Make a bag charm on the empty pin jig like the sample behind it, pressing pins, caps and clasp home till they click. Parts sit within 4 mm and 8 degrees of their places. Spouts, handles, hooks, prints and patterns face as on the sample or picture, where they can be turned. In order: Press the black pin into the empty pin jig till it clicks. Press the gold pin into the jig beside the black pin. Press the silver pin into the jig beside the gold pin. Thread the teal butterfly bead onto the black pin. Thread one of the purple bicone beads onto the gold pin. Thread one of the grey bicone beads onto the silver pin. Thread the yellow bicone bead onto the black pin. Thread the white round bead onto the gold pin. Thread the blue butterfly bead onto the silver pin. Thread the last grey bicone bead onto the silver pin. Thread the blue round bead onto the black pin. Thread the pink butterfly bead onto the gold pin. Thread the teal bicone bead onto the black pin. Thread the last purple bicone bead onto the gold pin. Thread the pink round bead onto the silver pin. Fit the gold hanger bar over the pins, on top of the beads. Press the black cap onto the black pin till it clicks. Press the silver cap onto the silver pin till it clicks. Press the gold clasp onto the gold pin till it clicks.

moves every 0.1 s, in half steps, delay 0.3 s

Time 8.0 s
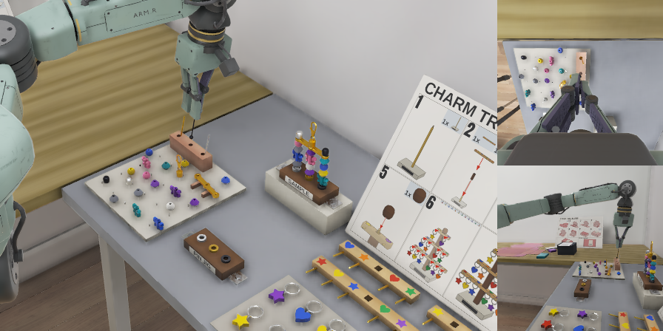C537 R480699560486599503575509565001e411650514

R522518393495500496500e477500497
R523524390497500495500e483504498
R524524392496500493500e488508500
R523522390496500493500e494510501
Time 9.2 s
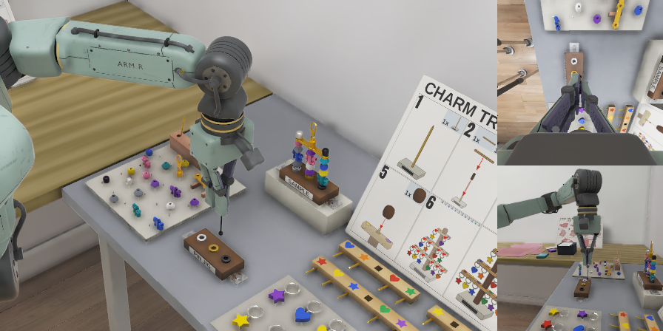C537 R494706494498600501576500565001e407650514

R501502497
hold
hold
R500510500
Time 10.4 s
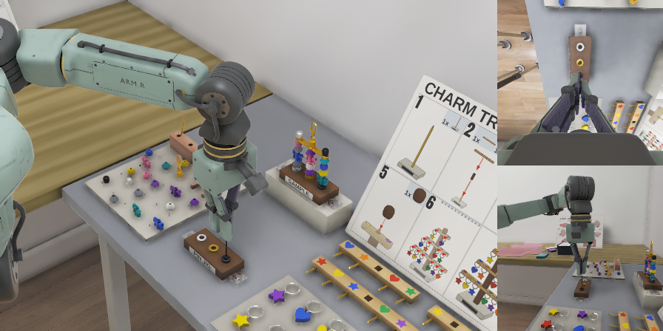C537 R496712490500600500576499565001e408652514

hold
hold
hold
R500506500
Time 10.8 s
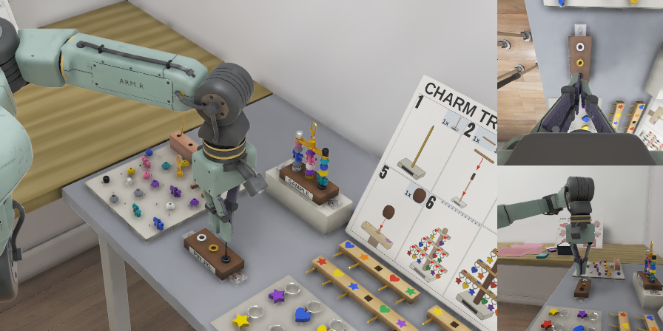C537 R496712490501600500576499565001e408652514

R500500500
R500498500
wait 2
R500498500500502500510
R500498500500502500507
hold
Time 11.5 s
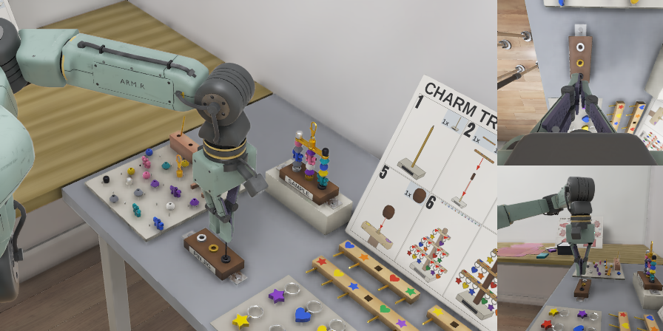C537 R495712490500600500576500565001e408652514

hold
R500492500
R500476500
R498456508
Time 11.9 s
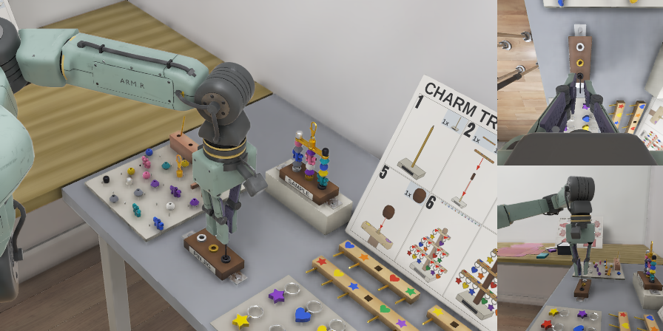C537 R496712490500600500576500565013e408652514

R494438522499498503500
R489440545500498504500
R482462570500500504500
R478488588500500504500e479498496
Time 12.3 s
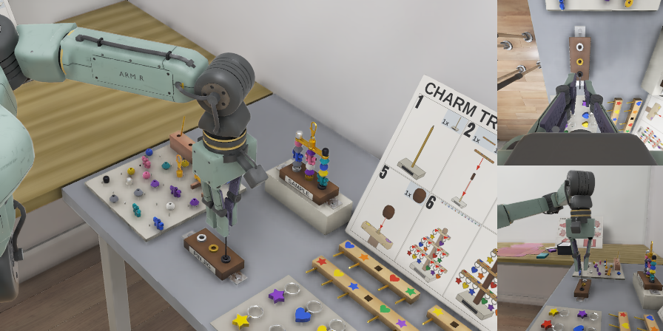C537 R495705491500600500576500565013e408649513

R475506594501500506500e480504497
R474514597503500505500e484510500
R474516600503500505500e489512501
R475514599503500505500e497510502
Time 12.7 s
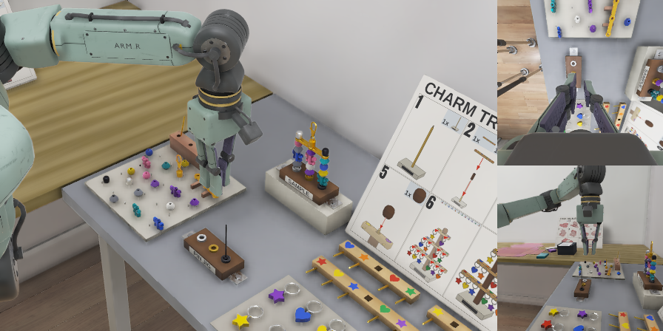C537 R491698507497600500576503565013e403648512

R476516596503500505500e499512503
R474516597503500505500e506508503
R474516600503500505500e512508505
R477514598503500505500e516508505
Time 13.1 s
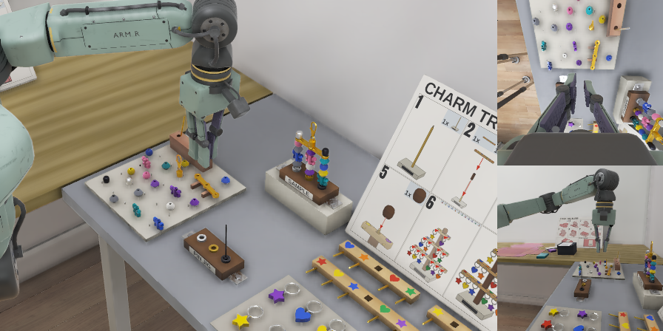C537 R486701529493600501576505565013e402651513

R475514599503500505500e525508507
R477514593503500505500e526508506
R479514590503500505500e531506506
R483512572503500505500
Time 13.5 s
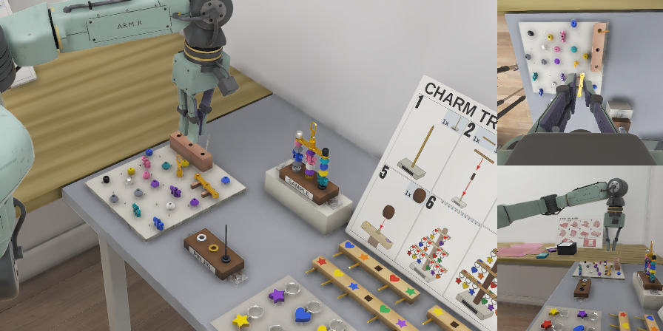C537 R480704551489599501575508565013e405653514

R489508550505500504500
R494504526
hold
R501500502
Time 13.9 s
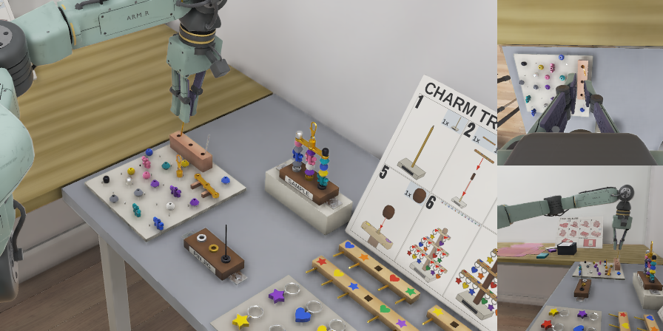C537 R475706568485599501575511566013e412654515

hold
hold
R498522501
R494542501
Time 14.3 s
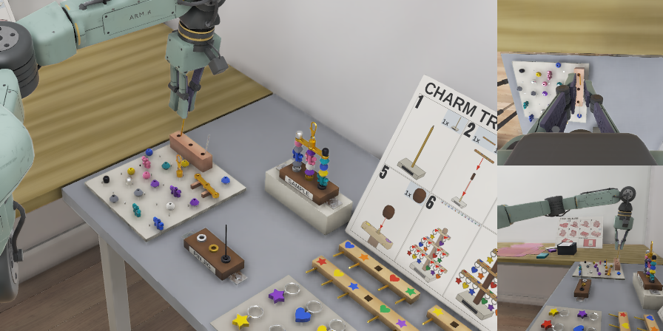C537 R475707570484599503575510566013e412654515

R494540501
R496522500
hold
R500502500
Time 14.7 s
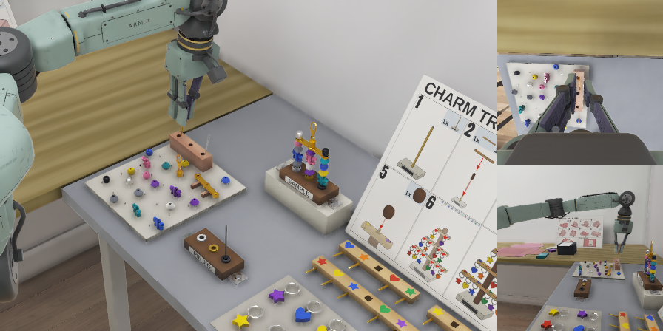C537 R474713570484599503575510566013e410658516

R500500500500500500487
hold
R500500500
hold
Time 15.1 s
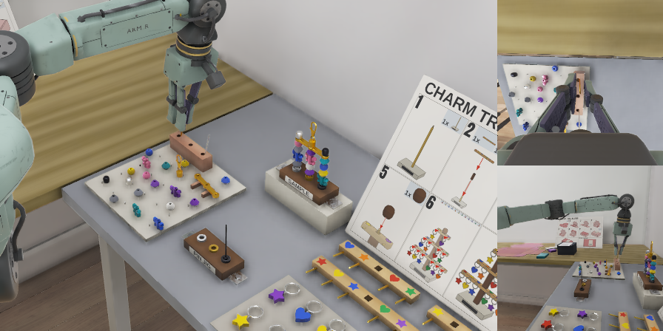C537 R474714570484599503575510566013e410658516

hold
hold
hold
hold
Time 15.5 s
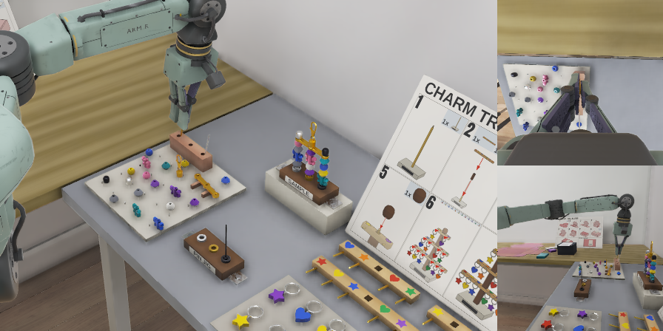C537 R474714570484599503575510566001e410658516

R501498502
R501484502
R502464499
R503436496e502464492
R502416492e506452490
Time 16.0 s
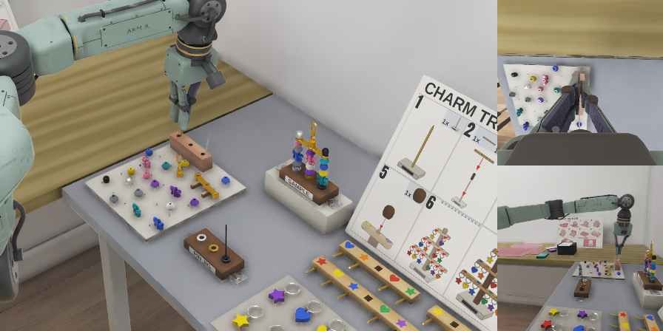C537 R474714570484599502575510566001e410658516

R505418472499500498500e497458490
R511442450499500498500e482470489
R516476427498500497500e470484492
R520504409497500495500e462498494
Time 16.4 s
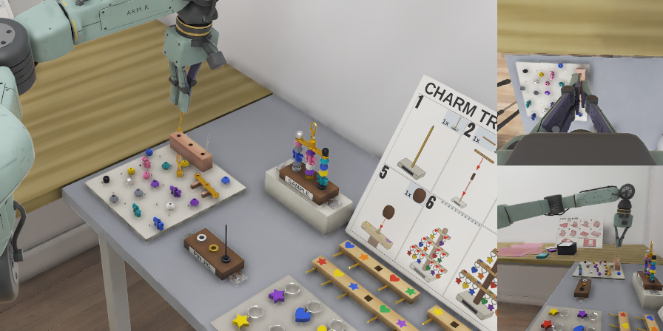C537 R474699569485599503575509566001e411649514

R520518401497500495500
R521524399497500495500
R522526400496498493500
R522526400496498493500e483510498
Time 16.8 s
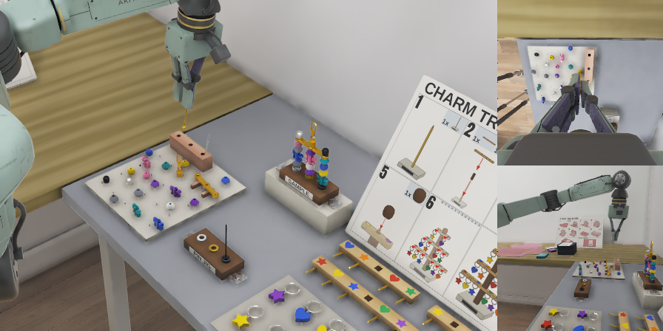C537 R478695552488599503575507565001e403648512

R522526400497500495500e487504498
R522526400497500495500
R524526399496500493500
R521526403496500493500
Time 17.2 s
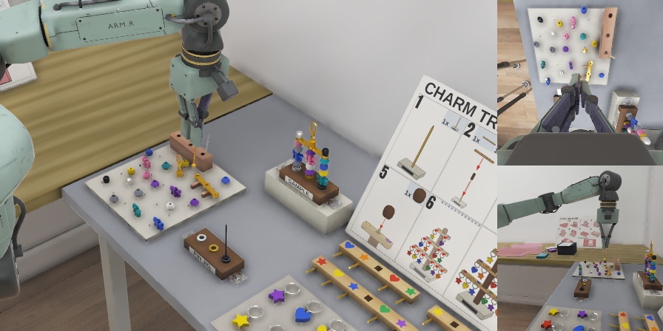C537 R483700530492600503575504566001e399649512

R520524406497500495500
R519522416497500495500e514504504
R515516437497500495500e511502503
R508510461e504504503
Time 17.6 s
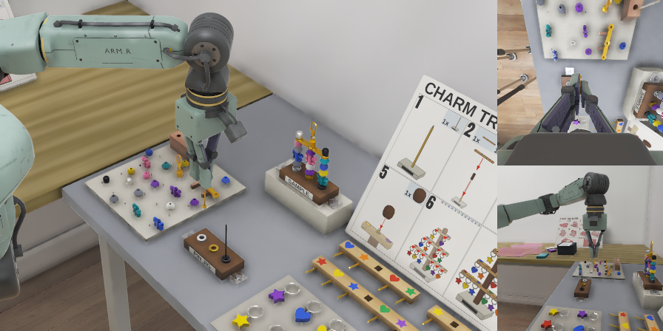C537 R487705508497600502575501566001e400652513

R504504482e501504502
R502502495499500498500e500502500
hold
hold
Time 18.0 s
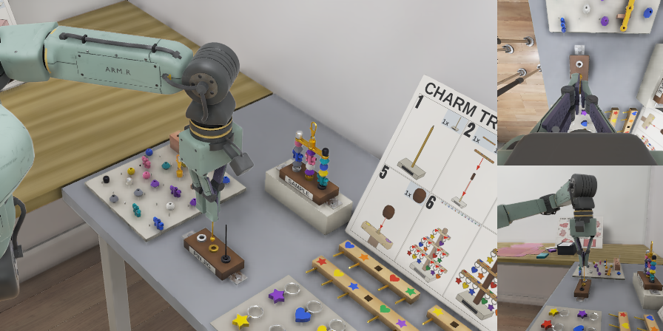C537 R490708496499600501576500566001e402652513

R501506502
R501512502
R500514500
R500514500
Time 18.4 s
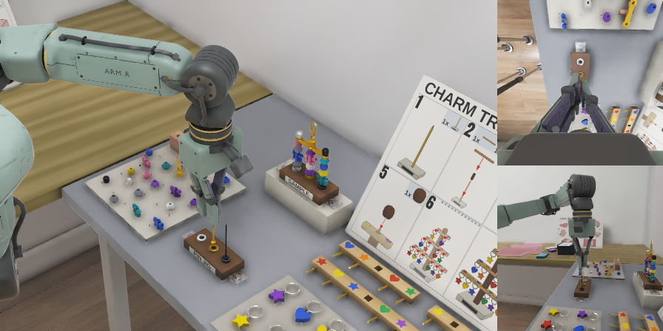C537 R490708496500600500576500566001e402652513

R500512500
R500512500
R500514500
R500518500
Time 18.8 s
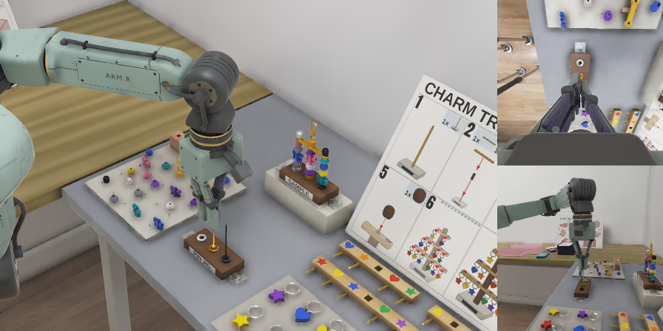C537 R490711496500600500576500566001e402654513

hold
hold
R500508500
R500500500
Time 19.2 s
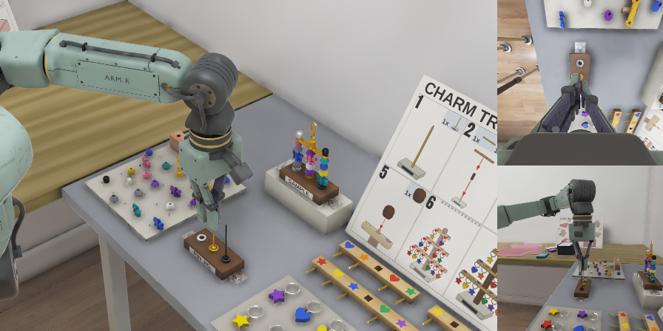C537 R490712496500600500576499566001e401654514

R500498500
hold
hold
R502498499500500500510
R502498499500500500507
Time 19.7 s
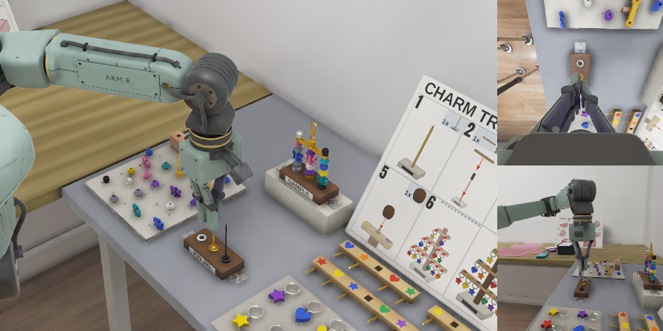C537 R490712496500600500576500566001e402654513

hold
hold
R498492501
R500476500
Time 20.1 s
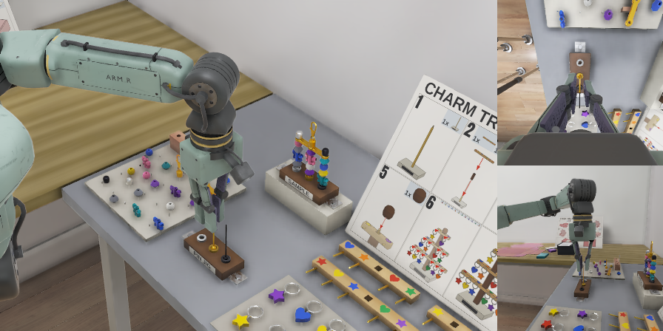C537 R490711496500600500576500566013e402654514

R499452507
R500430516499500503500e504462491
R498432538500500504500
R497458564501500506500
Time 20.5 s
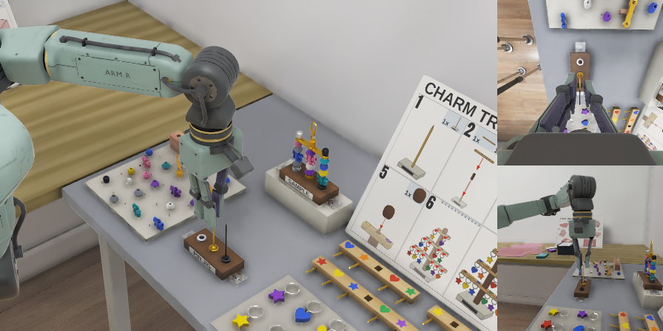C537 R490706497500600500576500565013e402652513

R496488587501500506500
R495512597502500508500
R494522600502500508500
R495526601504500507500e515510506
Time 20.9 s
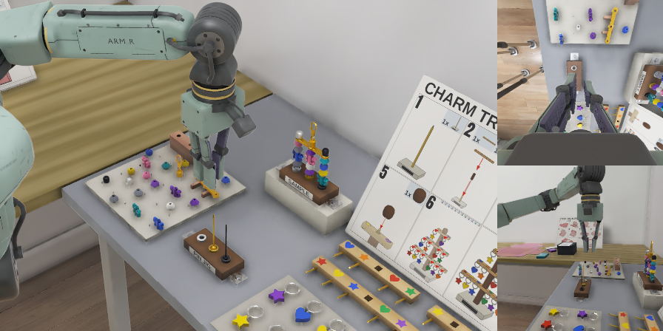C537 R490696510496600500575503566013e403647512

R495526601504502507500e519508505
R496524603504502507500e524508505
R495526601504500507500
R496524594504500507500
